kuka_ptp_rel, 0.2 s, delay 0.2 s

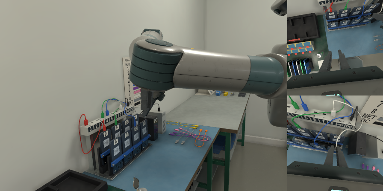R joints 84 18 -86 98 -127 85 -103, 720 -9 218, 52 3 -85, 5 -100 0, 12. L joints 103 51 -84 117 -83 98 -114, 554 262 348, 14 0 -99, 0 -100 0, 27. Torso joints 703. Base. Camera 152 966 566, 49 -84 -21, -87 -49 -5

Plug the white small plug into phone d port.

R: PTP_REL {A1 -0.22, A2 -0.12, A3 -0.15, A4 -0.56, A5 -0.22, A6 -0.42, A7 -0.25}
R: GRIP(0.5)
L: PTP_REL {A1 -0.01, A2 -0.05, A3 0.01, A4 0.00, A5 0.00, A6 0.00, A7 0.05}
